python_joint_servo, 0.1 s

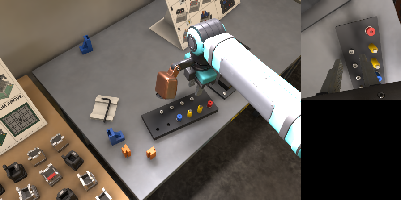R joints 29 4 97 0 79 -91, 611 -310 92, -1 0 -100, -88 48 1, 32. Camera 428 200 823, 32 -44 -84, -81 -59 0
arm.servo_j([0.511, 0.066, 1.700, -0.007, 1.382, -1.584])
arm.gripper.move(0.032)

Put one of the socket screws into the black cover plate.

arm.servo_j([0.509, 0.066, 1.730, 0.001, 1.350, -1.601])
